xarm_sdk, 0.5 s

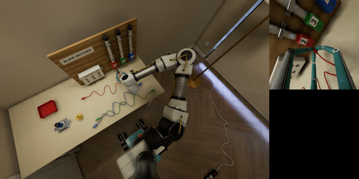R 656 -189 85, 85 -3 -53, -53 2 -85, 9, tips 0 -8 198, 11 5 199, -12 5 199. Camera 173 -39 915, 30 -20 -93, -56 -83 0
arm.set_servo_cartesian([656.3, -188.6, 84.9, -121.9, 0.2, -92.2])
arm.set_gripper_position(44)
arm.move_thumb(0.0, -8.2, 198.2)
arm.move_index(11.0, 4.5, 199.0)
arm.move_middle(-11.6, 5.2, 198.9)

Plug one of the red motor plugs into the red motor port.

arm.set_servo_cartesian([658.8, -188.8, 84.7, -121.7, 0.4, -92.1])
arm.set_gripper_position(0)
arm.move_thumb(0.0, -1.3, 196.0)
arm.move_index(-6.0, -0.5, 193.0)
arm.move_middle(5.1, -0.4, 192.8)
